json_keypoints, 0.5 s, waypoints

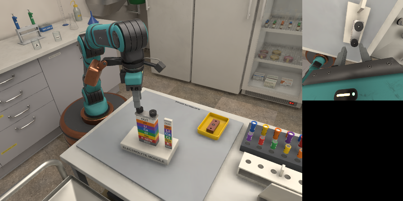R 921 -13 225, 0 0 -100, 85 -53 0, 38. Camera 1478 -254 649, -72 38 -58, 50 86 -7
{"arm": {"points": [921.5, -12.1, 345.4, 896.4, 2.8, 225.5, 945.6, -28.1, 225.4]}}

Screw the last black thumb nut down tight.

{"arm": {"points": [874.4, -12.4, 355.8, 849.9, 3.1, 235.7, 899.3, -27.5, 235.8]}}
